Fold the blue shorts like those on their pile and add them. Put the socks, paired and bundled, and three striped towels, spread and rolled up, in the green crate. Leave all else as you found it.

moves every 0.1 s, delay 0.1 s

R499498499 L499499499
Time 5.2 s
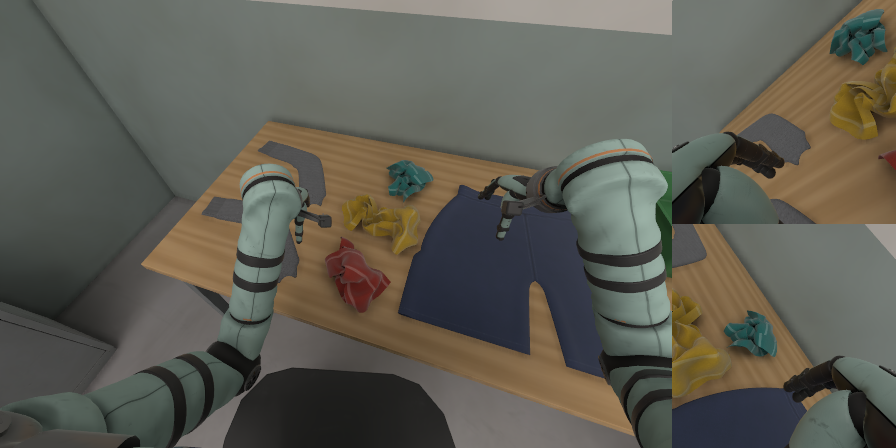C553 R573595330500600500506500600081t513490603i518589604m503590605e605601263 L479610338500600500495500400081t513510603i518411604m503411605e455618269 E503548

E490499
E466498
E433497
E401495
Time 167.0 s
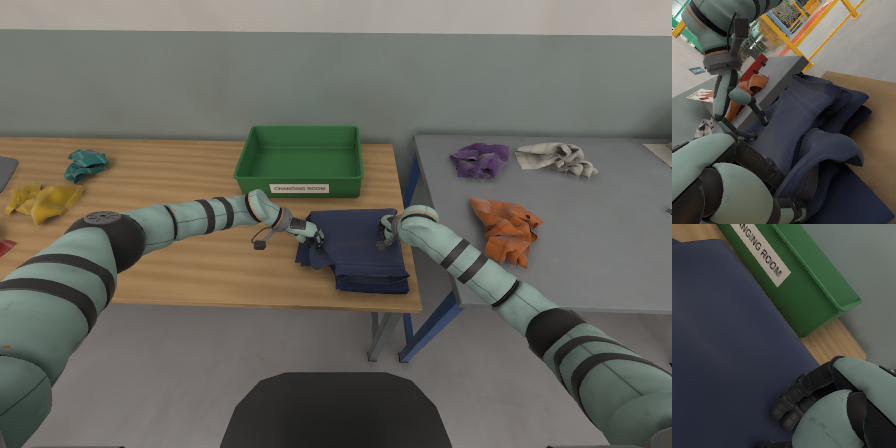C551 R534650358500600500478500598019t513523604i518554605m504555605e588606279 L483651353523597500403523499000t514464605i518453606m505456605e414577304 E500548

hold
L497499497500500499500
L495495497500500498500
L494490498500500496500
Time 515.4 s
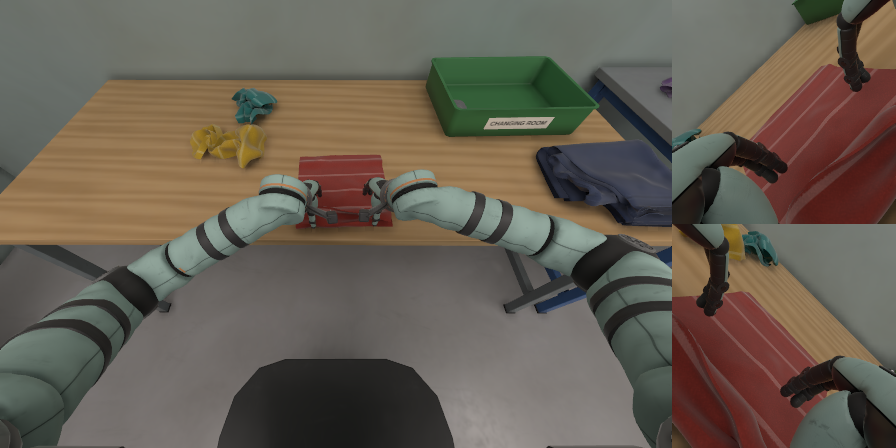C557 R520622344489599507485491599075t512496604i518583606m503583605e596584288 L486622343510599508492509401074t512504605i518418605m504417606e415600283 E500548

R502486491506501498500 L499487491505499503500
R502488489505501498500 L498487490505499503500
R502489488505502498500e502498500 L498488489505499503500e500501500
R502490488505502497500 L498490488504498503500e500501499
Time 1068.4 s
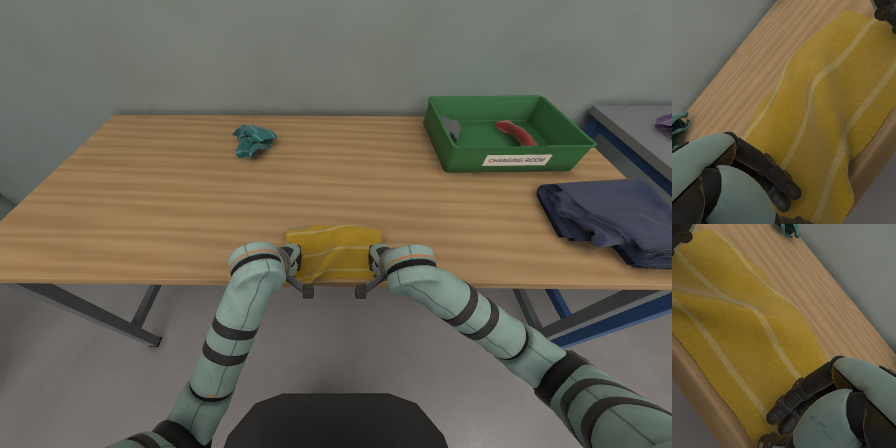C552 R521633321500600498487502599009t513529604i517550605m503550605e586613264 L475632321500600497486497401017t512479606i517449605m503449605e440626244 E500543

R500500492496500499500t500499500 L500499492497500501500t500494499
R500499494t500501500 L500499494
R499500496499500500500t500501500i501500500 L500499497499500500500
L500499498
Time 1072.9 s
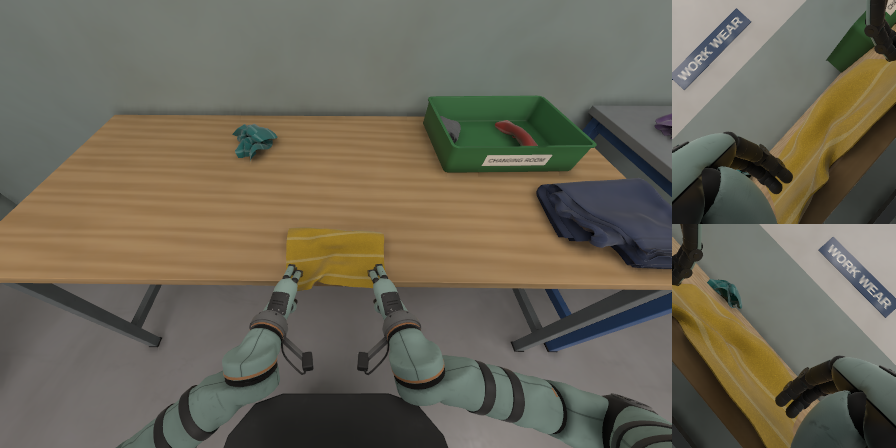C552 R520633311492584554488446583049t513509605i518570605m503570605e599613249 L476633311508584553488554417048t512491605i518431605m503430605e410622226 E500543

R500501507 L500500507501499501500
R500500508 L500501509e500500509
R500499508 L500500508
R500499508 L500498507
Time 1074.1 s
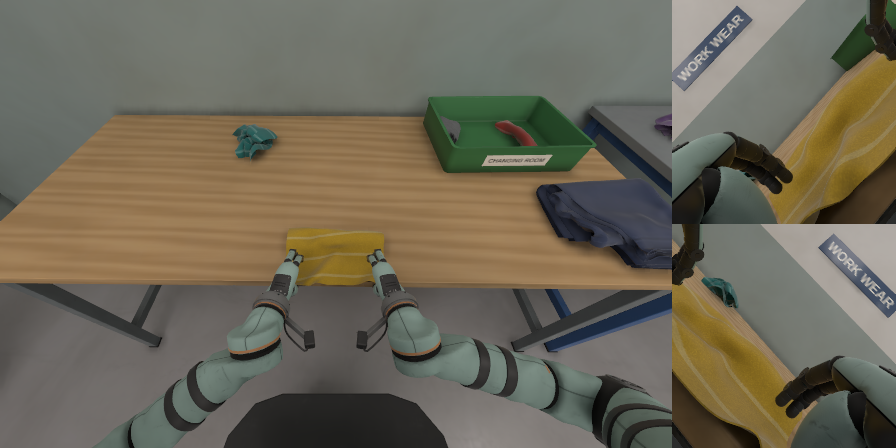C552 R520630320492584554488446583049t513509605i518570605m503570605e598611255 L476630320507584554489554417048t512491605i518431605m503430605e412622233 E500543

R500492504e500498508 L500492504
R500494503e500498506 L500494503
Re499499502
hold
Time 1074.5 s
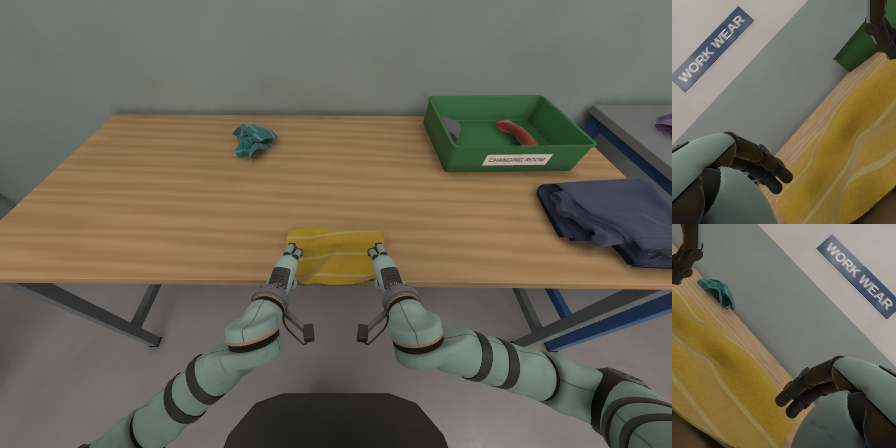C552 R520627321492584554488446583049t513509605i518570605m503570605e598610257 L476627321507584554489554417048t512491605i518431605m503430605e413622235 E500543

hold
hold
R500500498t500502500i500497500m500497500 L500500498t500496500i500503500m500503500
R500501497t500505500i500495500m500495500 L499500497t500494500i500505500m500505500
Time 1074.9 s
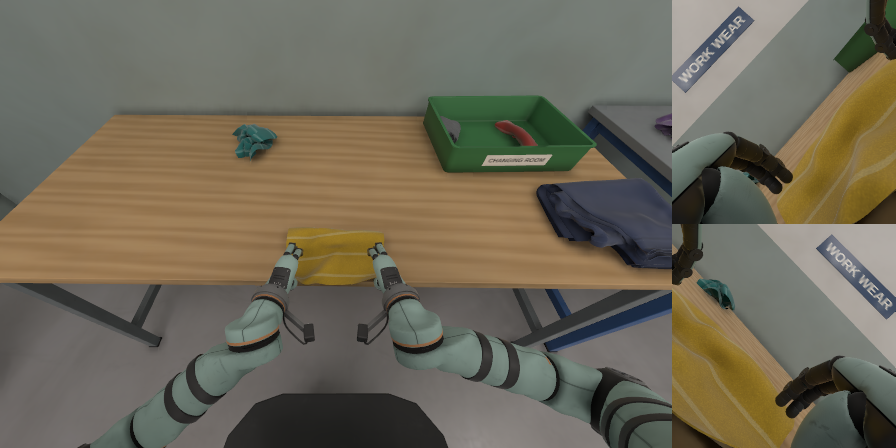C552 R520627321492584554488446583049t513509605i518570605m503570605e598610257 L476627321507584554489554417048t512491605i518431605m503430605e413622235 E500543

R500500497i500495500m500495500 L499500497m500505500
R500500496t500505500i500495500m500495500 L500500497t500495500i500505500m500505500
R500500496t500504500i500495500m500495500 L500500496t500495500i500505500m500506500
R500500497t500504500i500495500m500495500 L499500496i500505500m500505500
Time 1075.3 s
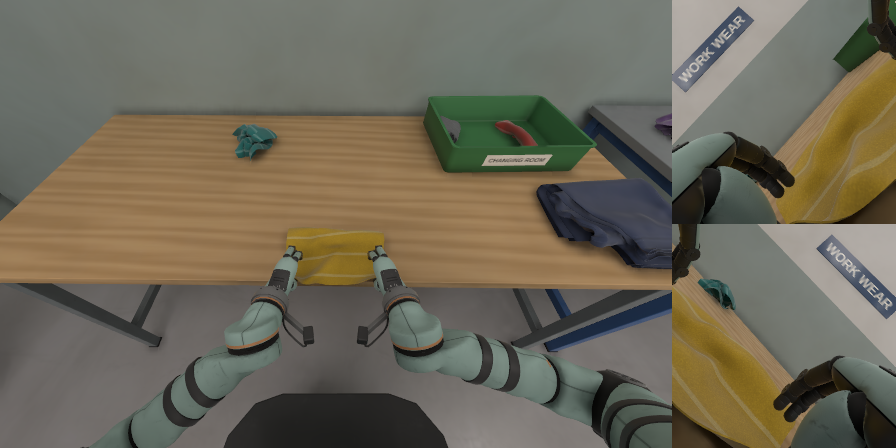C552 R520628320492584554488446583039t513513605i518564605m503564605e598610256 L476628320507584554489554417037t512485605i518436606m503435606e412622234 E500543

R501501497t500504500i500495500m500495500 L499501497500501500500t500495500i500506500m500506500
R501501496t500504500i500495500m500495500 L499501497t500495500i500506500m500506500
R500500496t500505500i500495500m500495500 L499501497t500495500i500506500m500506500
R500500497500501501500t500505500i500495500m500495500 L500500496t500494500i500506500m500506500
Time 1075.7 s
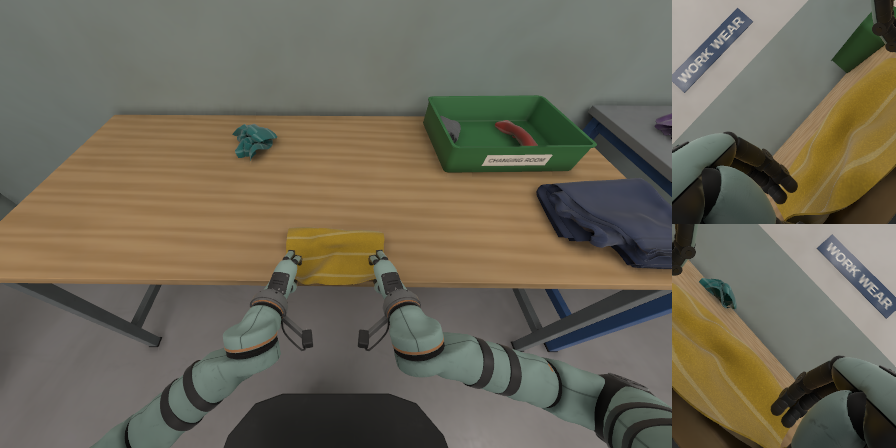C552 R520629319493584554488446583030t513517605i518559605m503559605e598611255 L476628319507584554488554417027t513481605i517442606m503441606e411622233 E500543

R500500497t500505500i500495500m500495500 L500500496t500494500i500506500m500506500
R500500497t500505500i500495500m500495500 L500500497t500494500i500506500m500506500
R500500497t500505500i500495500m500495500 L500500497t500494500i500506500m500506500e497499501
R500500497t500506500i500495500m500495500 L500500497t500494500i500506500m500506500
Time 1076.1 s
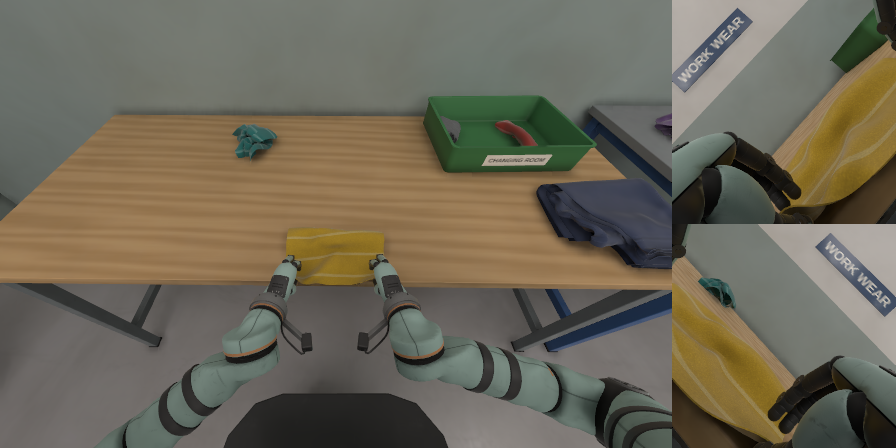C552 R520629318492584554489446583017t513523605i518552605m503552605e598611254 L476629318507584554488554417012t513474605i517450606m503450606e411622232 E500543

R500500496t500506500i500495500m500495500 L499500497t500494500i500507500m500506500
R500500496t500506500i500495500m500495500 L499500497t500493499i500507499m500506499
Rt500506500i500495500m500494500 L500500497t500493499i500507498m500506499
R500499499t500506500i500494500m500494500 Lt500493499m500506499
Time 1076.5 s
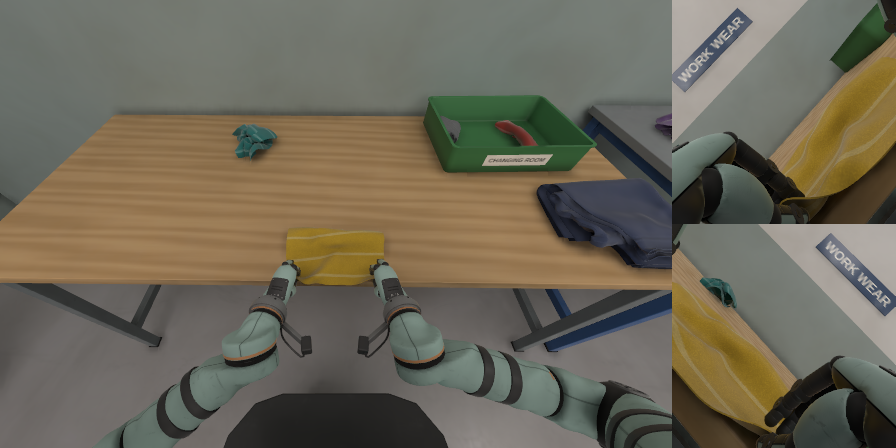C552 R521630317492584554489446583007t513528605i518547605m503547606e598611252 L476630317507584554488554417000t513468605i518455606m503456606e410622231 E500543

Rt500506499i500494499m500494499 Lt500493498m500502499
Rt500507499i500494498m500494499 Lt501483493i499512495m501505497
Ri500496499m500497499 Lt503474488i498518492m501507495
Rt501513495i499493497m501495497 Lt503472487i497519491m501509495
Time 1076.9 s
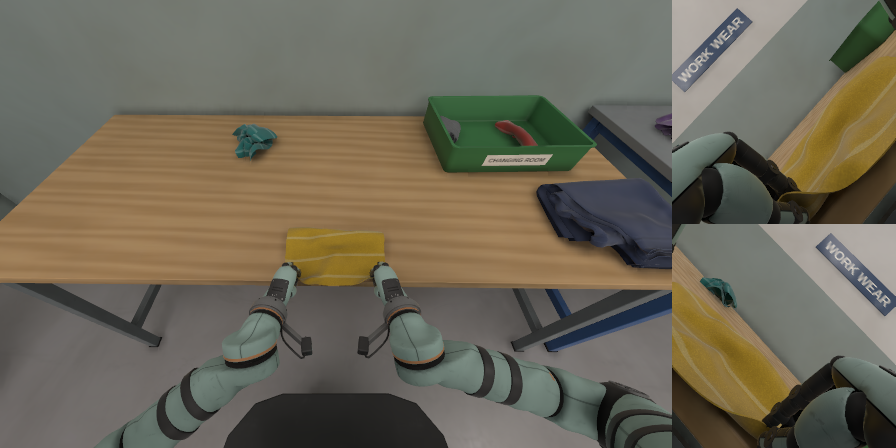C552 R521630317492584554489446583000t513532606i518543606m503542606e598611252 L476630317507584554488554417000t513467605i519457606m503459605e410622231 E500543

Rt502523491i498486494m501492495
Rt503529486i497482491m501489494
Lm502506497
Ri500483492 Li498519491
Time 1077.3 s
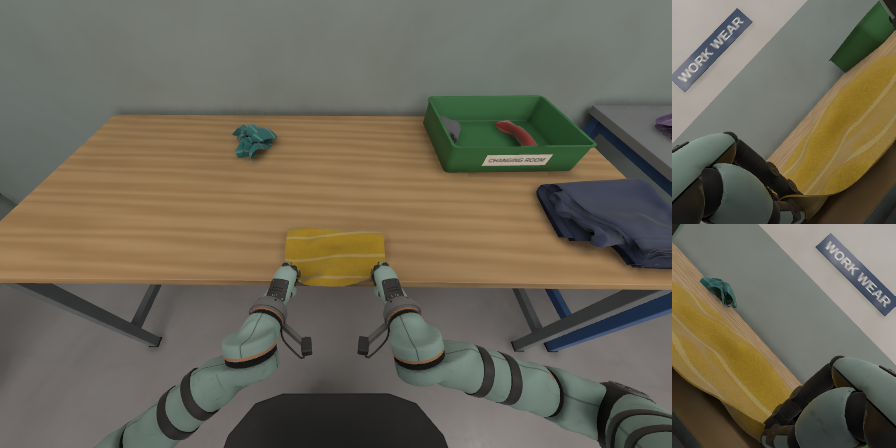C552 R521630317492584554489446583000t513534605i516542605m503541606e598611252 L476630317507584554488554417000t512465605i518457606m502462604e410622231 E500543

hold
Lm499507496
hold
hold
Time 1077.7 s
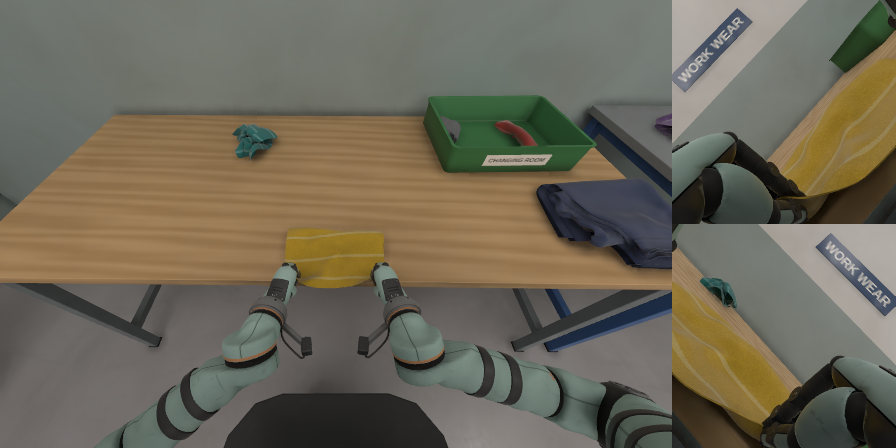C552 R521630317492584554489446583000t514534605i517541605m506541606e598611253 L476630317507584554488554417000t513465605i519458606m506461605e410622231 E500543

hold
R501492502501500500500 L499491503501500499500
R502484506e501496509 L498484506
R502476509502500500500e500495512 L498477509502499500500
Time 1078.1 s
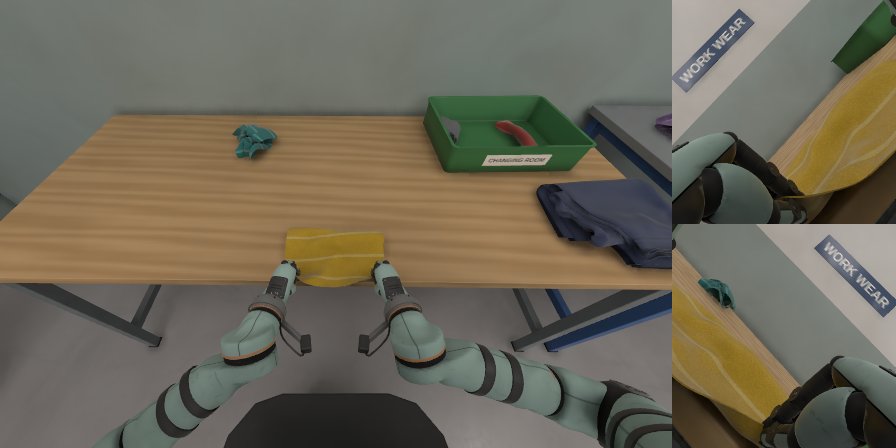C552 R521628318492584554489445583000t514535605i517541605m506541606e598611253 L475628318508583554488555417000t513465605i518458606m505461605e410622232 E500543

R501471511503501500500e498496512 L499471512502499500500
R501468512503501500500e496496513 L499468512502499499500
R501468510503501500500e496496513 L498468510503499499500
R501468509504501500500e496496513 L499468509504499500500
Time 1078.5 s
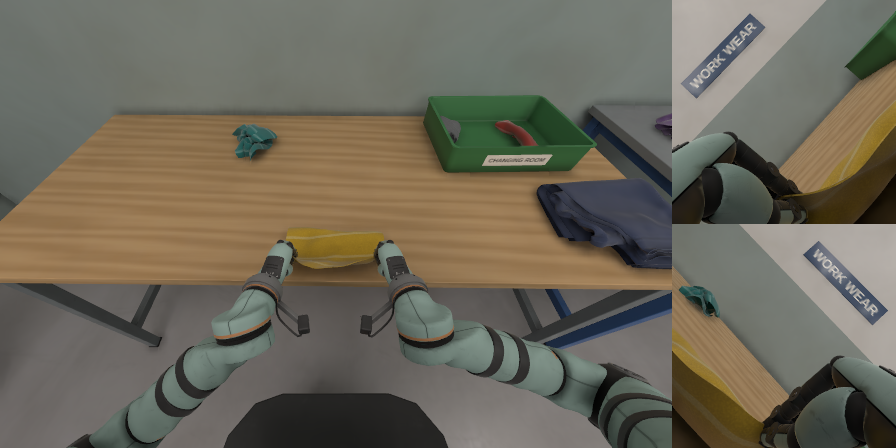C552 R521616323493582557490442581000t514534605i517541605m506541606e598609258 L475616323508582557490557419000t513465605i518458606m505461605e413622238 E500543

R500467509505501500500e496495514 L499468510505499500500
R500467510505500500500e495495514 L499467510505499499500
R500467509505500501500e495495514 L499467509505499499500
R500468508505501501500e494495514 L500467508505499500500
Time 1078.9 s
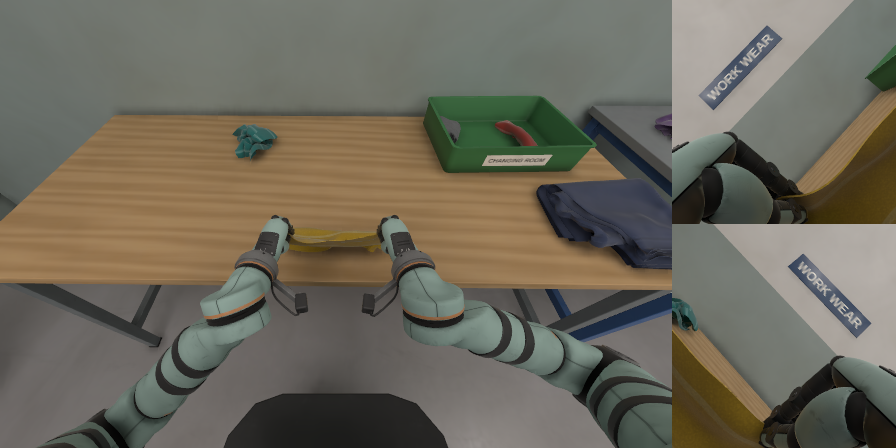C552 R522602328493578562491437577000t514534605i517541605m506541606e596607264 L475602328508578562491563422000t513466605i518458606m505461605e416622246 E500543

R500467507505501501500e493495515 L500467507505499500500
R500466505505500500500e493494515 L499467506505500499500
R500467504505500500500e492494515 L499466504505500499500
R500466503505501501500e491494515 L499466502505499500500
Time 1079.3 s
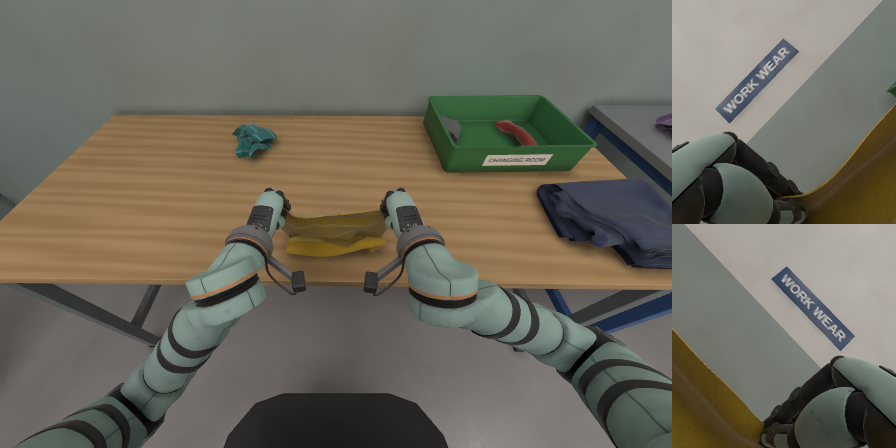C552 R522587331493573568492432573000t514534605i517541605m506540606e593605270 L474587331508573567492568427000t513466605i518458606m505461605e421621254 E500543

R500466502504501500500e490494515 L500466502504499500500
R500466501504501500500e489493515 L500466501504499499500
R500466500504500500500e488493516 L499466501504499500500
R500466500504500500500e487493517 L499466500504500500500e512489526
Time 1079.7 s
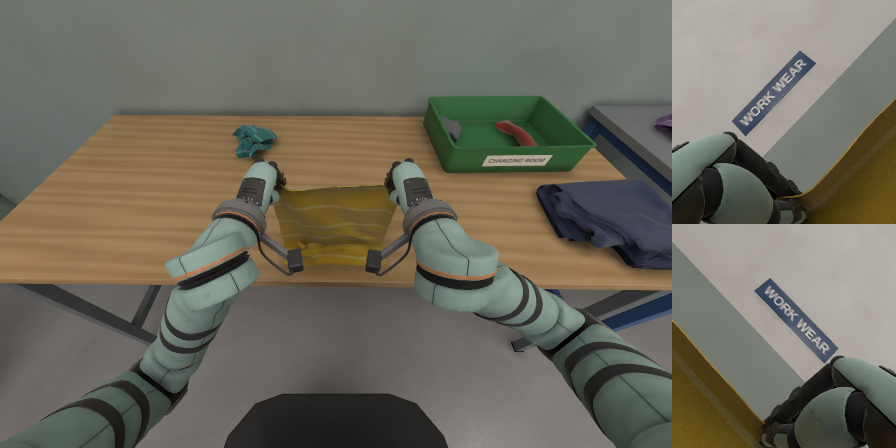C552 R522573332493569572493428569000t514535605i517541605m506540606e588603277 L474573333508569572494572431000t513466605i518458606m505461605e427618263 E500543

R500466500504501501500e486491517 L500466500504500500500e506483530
R500466500504501501500e485489517 L500466500504499500500e507482528
R500465500504501500500e485488517 L499466500504499499500e507480527
R500465499504501500500e484487517 L499465499504499499500e505478527
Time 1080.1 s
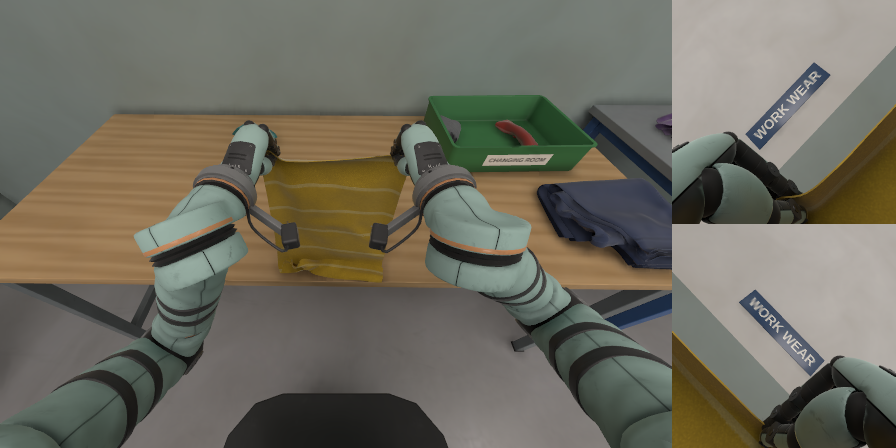C552 R522558333493565575494424565000t514535605i517541605m506540606e582599284 L474558333507565575494576435000t513466605i518458606m505461605e432611275 E500543

R500467499504500500500e485486516 L499467499503500500500e502476526
R500473499503500500500e489488512 L499474499503500500500e498479522
R500481498503501500500e493491508 L500481499e499486514
R500490498 L500489499
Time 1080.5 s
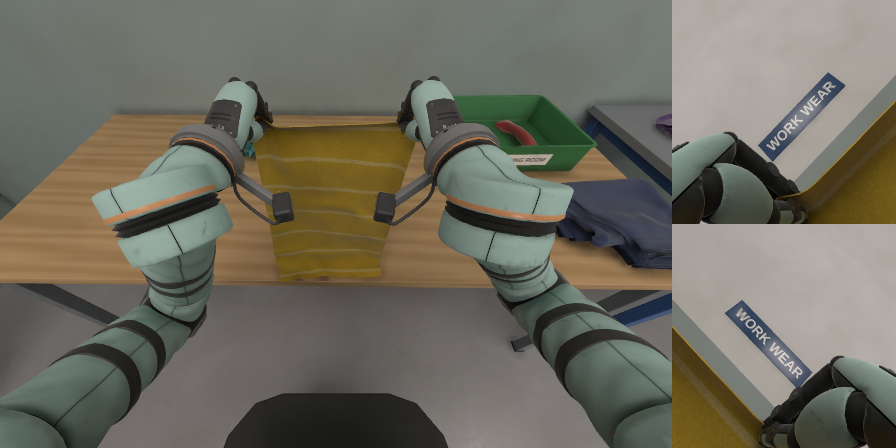C552 R522546333493562578494421562000t514534605i517541605m506540606e574593291 L474546333507562578495579438000t512466605i518458606m505461605e434602286 E500543

hold
R500498499 L500498498
hold
hold
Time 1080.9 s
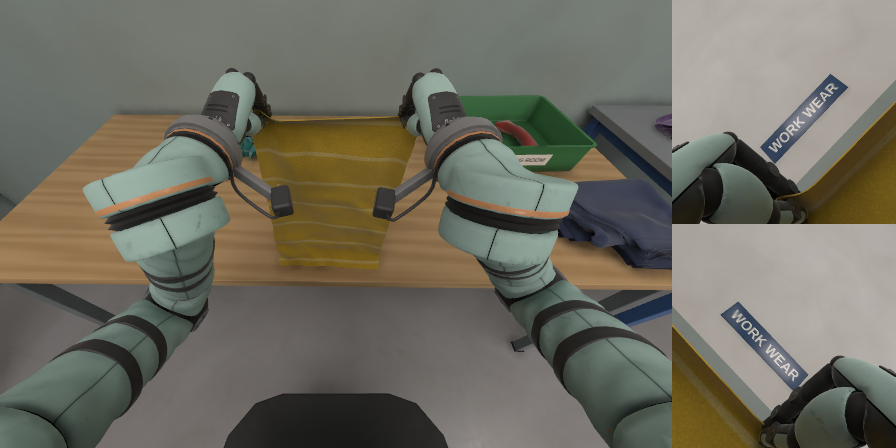C552 R522544333494561579495421561000t514534605i517541605m506540606e573592292 L474544333507562578495579439000t512466605i518458606m505461605e435600288 E500543

hold
hold
hold
hold
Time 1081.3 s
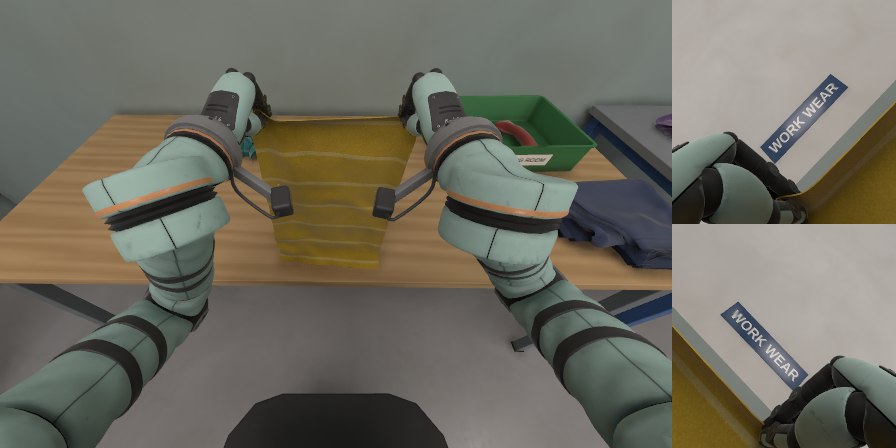C552 R522544333494561579495421561000t514534605i517541605m506540606e573592292 L474544333507562578495579439000t512466605i518458606m505461605e435600288 E500543

hold
hold
hold
hold
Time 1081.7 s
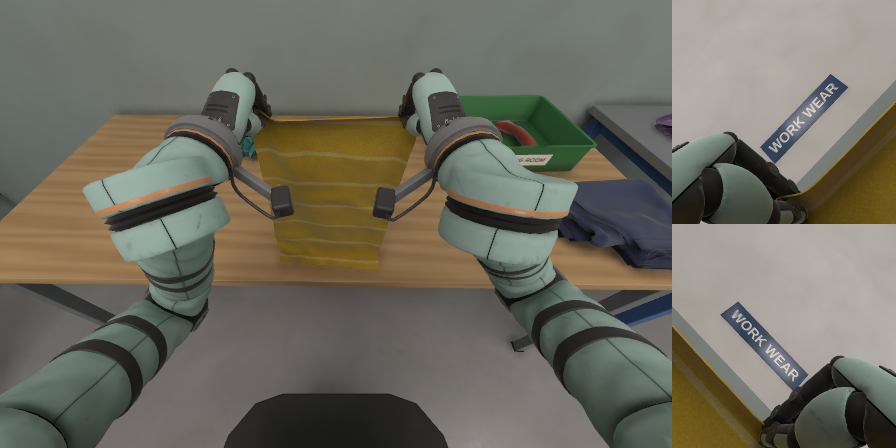C552 R522544333494561579495421561000t514534605i517541605m506540606e573592292 L474544333507562578495579439000t512466605i518458606m505461605e435600288 E500543

hold
hold
R500499499499499500500 L500499500
R500503504498499500500 L500503504499500500500
R500508511498500500500 L500508510498500500500
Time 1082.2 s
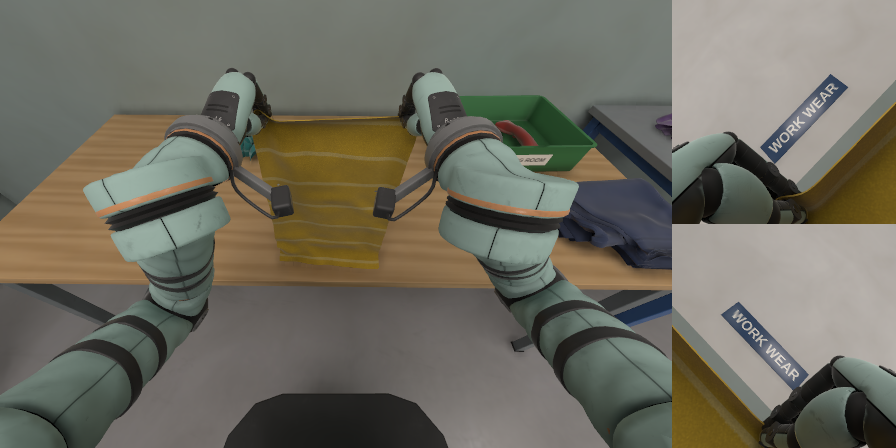C552 R522544333493561579494421561000t514534605i517541605m506540606e573592292 L474544334507562578495579439000t512466605i518458606m505461605e434600288 E500543

R499513517496500500500 L501513516496500500500
R499517521495500500500 L501517521495500501500
R500518523495500500500e514498497 L501518523495500501500e485500498
R500519523494500499500e513496498 L500518522495500500500e486499499
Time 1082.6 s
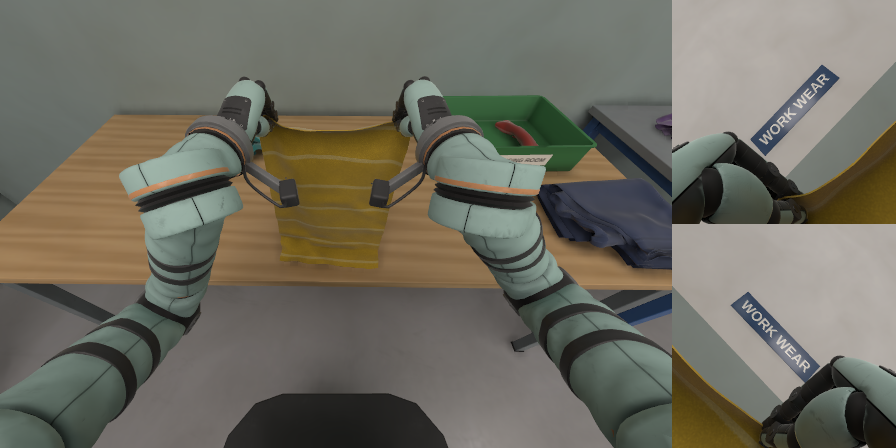C552 R522551341493566575494425566000t514535605i517541605m506540606e577593291 L474551341507566575494575434000t512466605i518458606m505461605e431601287 E500543

R499519522494500499500e510497499 L500518522495500500500e489499499
R499519522494500500500 L500519522494500501500e491498500
R500519522494499500500 L501519522494500501500
R500519522494499500500 L500518522494500500500
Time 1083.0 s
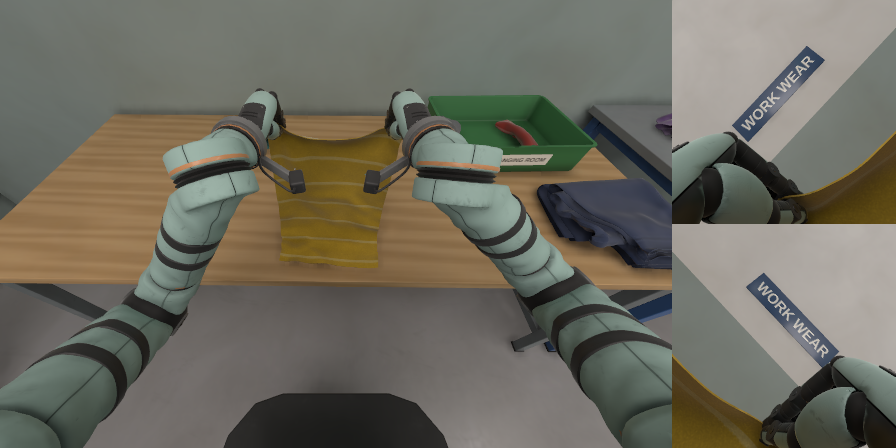C552 R522560351494572569494431572000t514536605i517543606m506540606e581591290 L474560351506572569494569428000t512466605i518458606m505461605e426601286 E500543

R500519522493500499500t502525488 L499519522494500500500
R499518522493500499500 L500518522493500501500
R499518522493500499500 L500518522493500501500
R499519522493500500500 L500519522493500500500
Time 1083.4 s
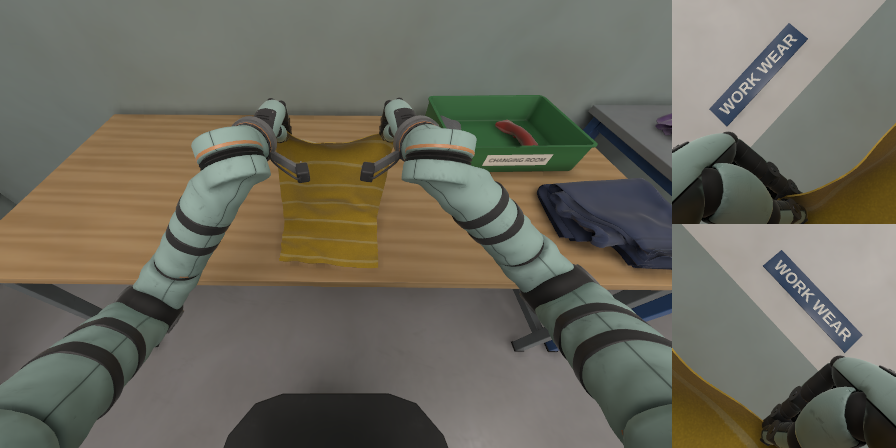C552 R522569361495579561493439579000t514536605i517543606m506540606e582591291 L475569361505579561493561421000t512465605i518457606m505461605e425599287 E500543

R499519522493500500500 L500519522493500500500
R500519522493500499500e497492506 L500519522493499500500
R500519521493501499500e496491507 L500519522493499501500
R500518520493501500500 L500518521493500501500
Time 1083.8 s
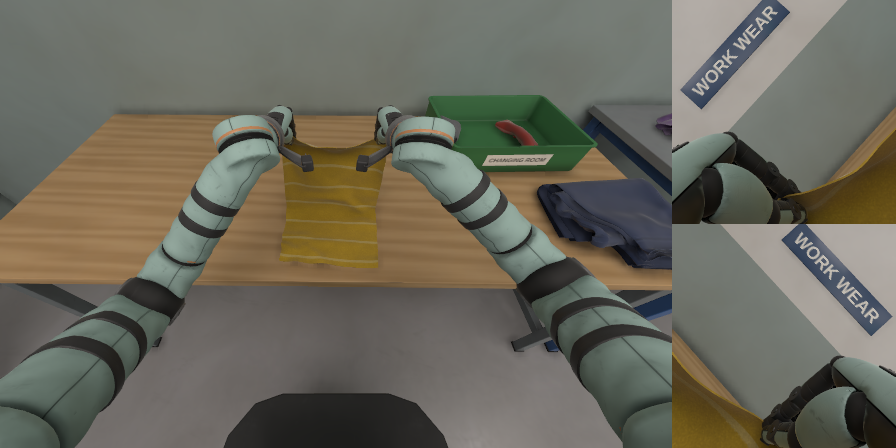C552 R522578370495585553493447585000t514537605i518543606m506540606e580588293 L474578370504585553494553416000t512465605i518457606m505461605e426597289 E500543

R499514516494500500500 L501514516495500500500
R500509511496500500500 L501509510497500500500
R500504504 L500503504498500500500
hold
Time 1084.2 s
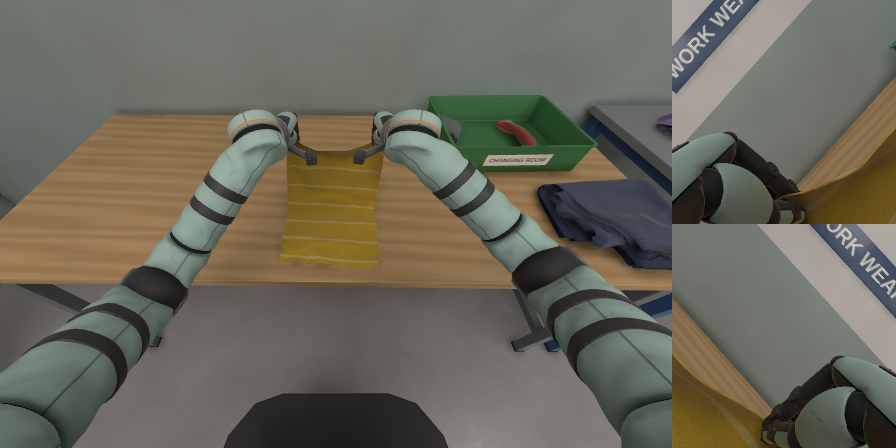C552 R522587379497590543494456590000t514537605i518543606m506540606e578586295 L475586379503589545494545411000t512465605i518457606m505461605e428594291 E500543

L500498498
hold
hold
hold
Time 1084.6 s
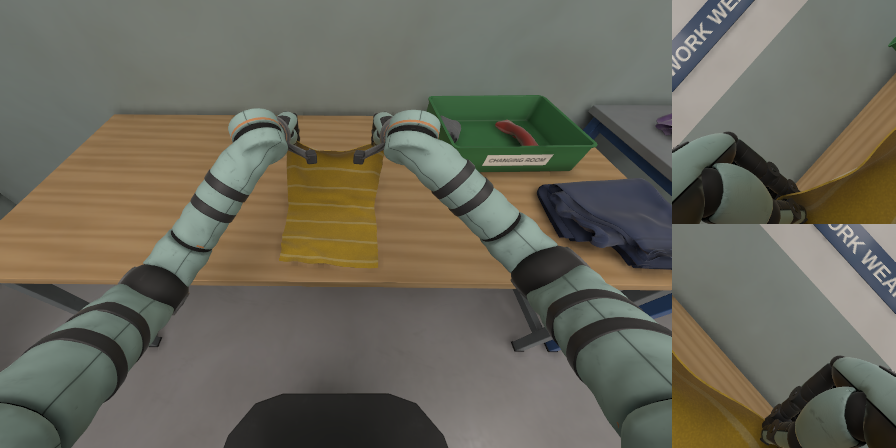C552 R522587379497590543494456590000t514537605i518543606m506540606e578586295 L475586379503590544494544410000t512465605i518457606m505461605e428594292 E500543

hold
hold
R500498497 L500498497 B502500500
R500498495 L500498495 B504500500
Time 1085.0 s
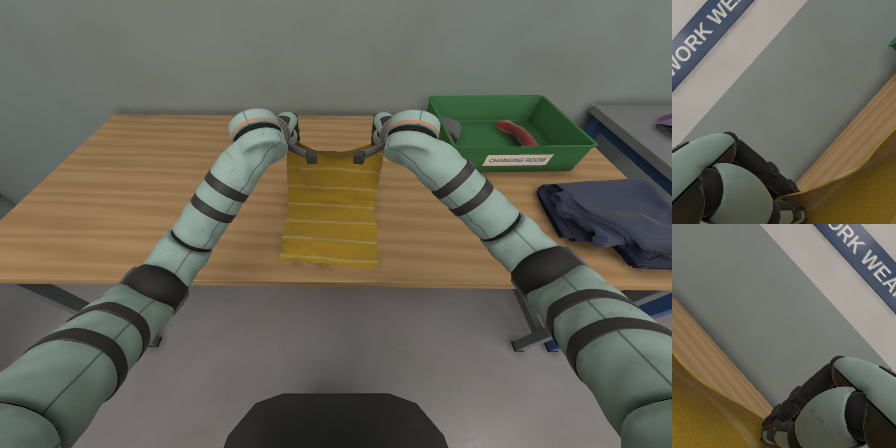C552 R522587379497590543494456590000t514537605i518543606m506540606e578586295 L475586379503590544494544410000t512465605i518457606m505461605e428594292 E500543

R500499494 L500499494e496500499 B505500500
R500499492 L500499492 B507500500
R500498489 L500498489 B509500500
R500499488 L500499488 B511500500
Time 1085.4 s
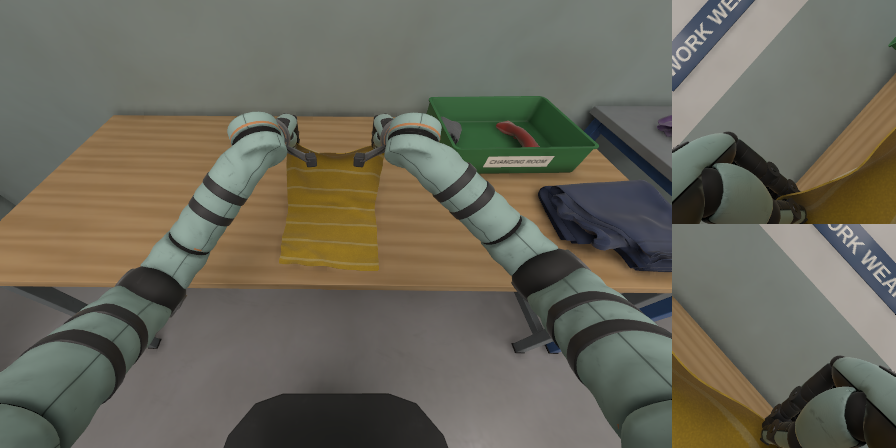C552 R522587377496590543494456590000t514537605i518543606m506540606e578587295 L475586378503590544494544410000t512465605i518457606m505461605e427595291 E500543

R500499487 L500499487 B512500500
R499499486 L500499486 B513500500
R500498485 L500499484 B514500500
R500498484 L500498484 B515500499
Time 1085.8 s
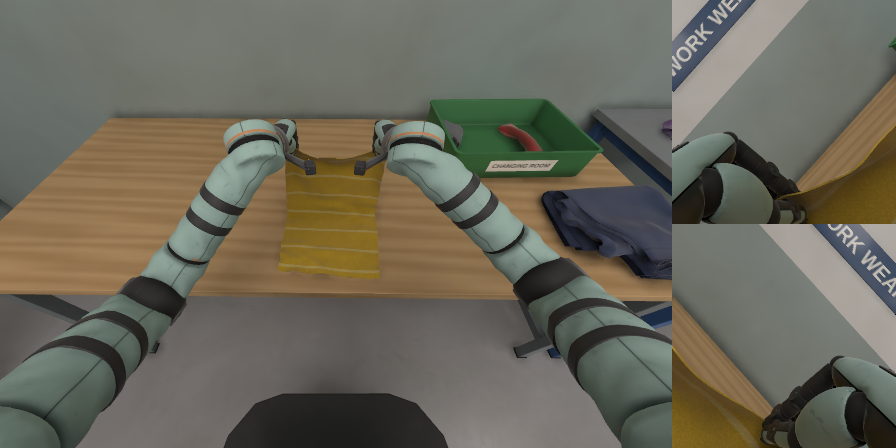C552 R522587371496590544494456590000t514537605i518543606m506540606e579590292 L475586372503590544494544411000t512465605i518457606m505461605e426598288 E500543

R500499483 L500498484 B516500499
R500499483 L500499483 B516500500
R500499483 L500499483 B516500500
R500498483e503504496 L500498483 B515500500
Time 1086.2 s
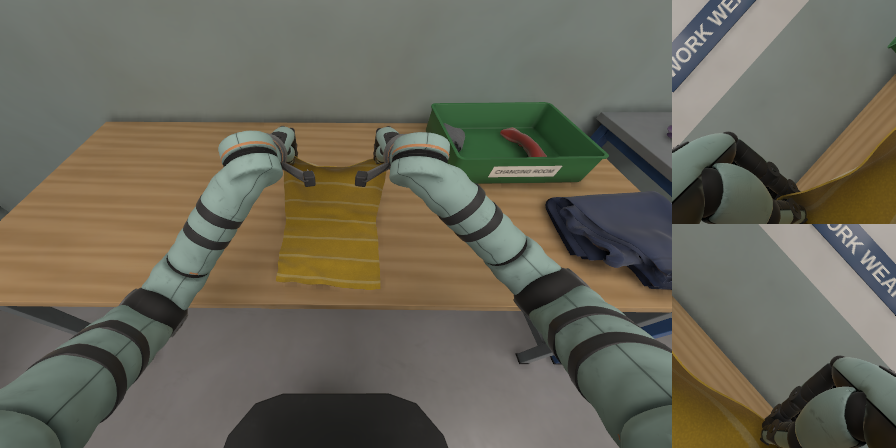C552 R522587364496590544494456590000t514537605i518543606m506540606e580593289 L475586365503590544494544411000t512465605i518457606m505461605e426602285 E500543

R500498484 L500498483 B515500500
R500499484 L500498484 B515500500
R499499485 L500498486 B514500500
R499498487 L500499487 B512500500
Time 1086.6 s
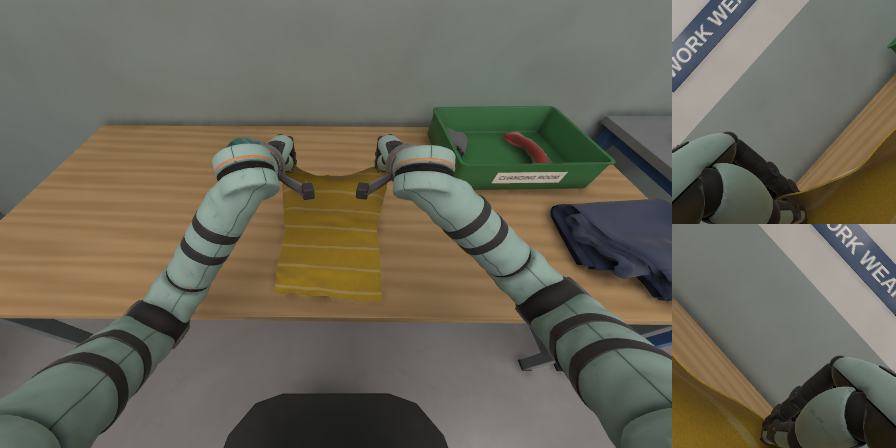C552 R522587358496590544494456590000t514537605i518543606m506540606e581596287 L475586358503590544494544411000t512465605i518457606m505461605e427605282 E500543

R500498488 L499499488e498503496 B511500500
R500498488 L500498489e498502498 B510500500
R500498490 L500498490 B508500500
R500499493 L500499493 B506500500
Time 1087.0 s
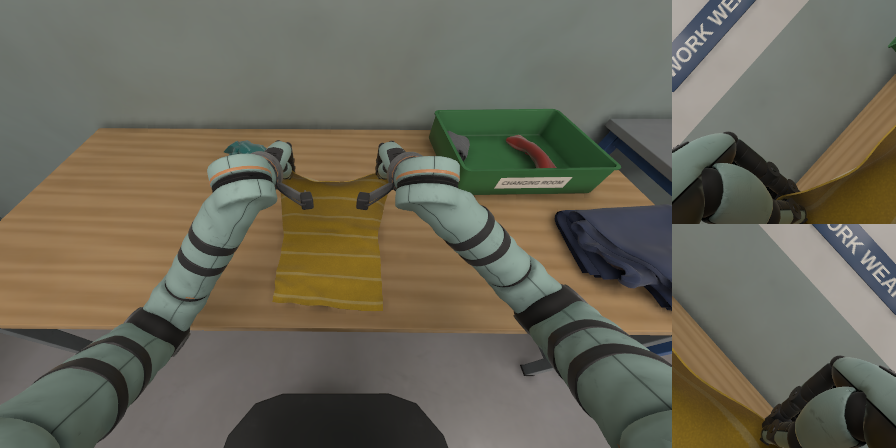C552 R522587352496590544494456590000t514537605i518543606m506540606e581598285 L475586353503590544494544411000t512465605i518457606m505461605e427607280 E500543

R500498495 L500498495 B504500499
L500498496
R500498498
hold
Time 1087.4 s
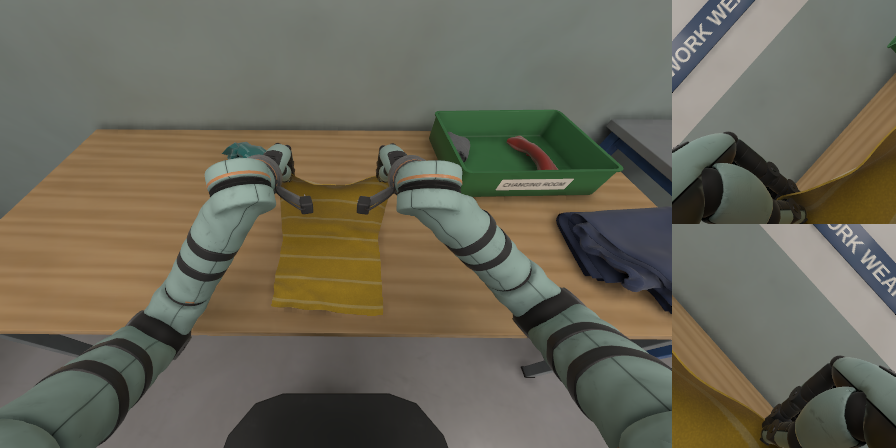C552 R522587351496590543494456590000t514537605i518543606m506540606e581599284 L474586351503590544494544410000t512465605i518457606m505461605e427608279 E500543

hold
hold
hold
hold
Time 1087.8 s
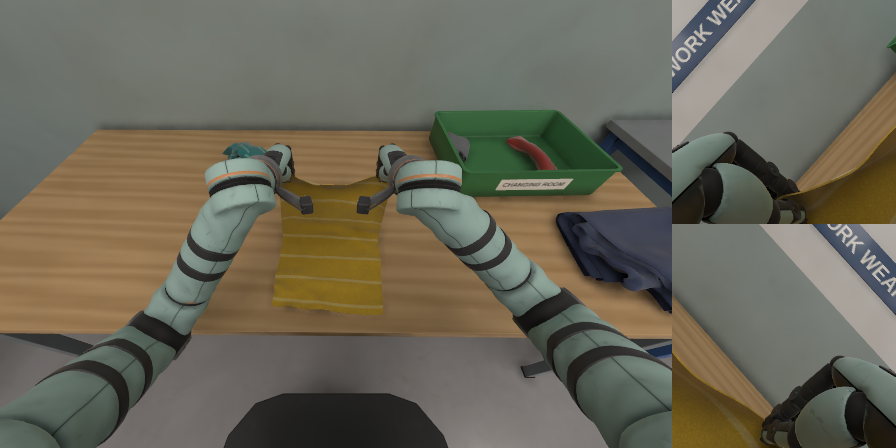C552 R522587351496590543494456590000t514537605i518543606m506540606e581599285 L475586351503590544494544410000t512465605i518457606m505461605e427608279 E500543

hold
R500502503499500500500 L499503503499500500500
R499507509498500500500 L499508509498500500500
R499512514496500500500 L498512515496500500500
